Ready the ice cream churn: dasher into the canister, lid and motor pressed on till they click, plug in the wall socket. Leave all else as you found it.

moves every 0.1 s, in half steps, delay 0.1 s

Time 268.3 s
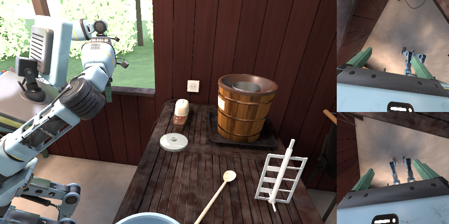C527 R430593456500600500527500404110e435563382 L400584556501600500527500404110e326548541

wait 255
R500496500 L500496500
R500488500e504502505 L498488499e500498507
R498478499e506498506 L498478499e498490511
R497470501e503488507 L499470502e498480511
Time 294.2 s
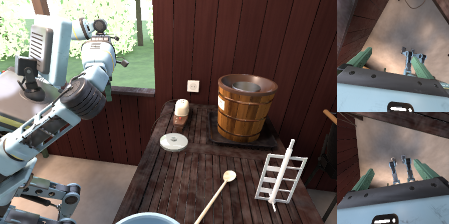C527 R430591456500600500527500404110e435563383 L400582556501600500527500404110e326548542

R498462499e500478507 L499462502e500472507
R500454500e497472508 L498454499e500466504
R500446500e495466508 L501446498501500498500e502462501
R500450500501500498500e493464507 L500448500e503462499
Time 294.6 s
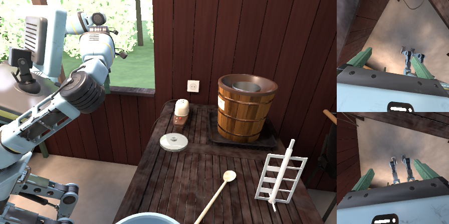C527 R429580456500600500527500404110e435557385 L400571556502600500527500404110e327540543

R500460500e495468504 L500460500e500464500
R500462500e495468504 L500462500e502464501
R500458500e495466504 L500458500e500464500
R500460500e495466504 L500460500e500464500
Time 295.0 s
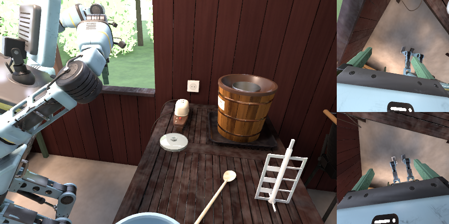C527 R429571456501600501527501404110e434549385 L400562556502600500527500404110e327532543

R500460500e493464503 L500460500e500462500
R500460500e493464503 L500460500e500462500
R500460500e494464501 L498460499e498460499
R498458499e492460502 L498458499e498460499
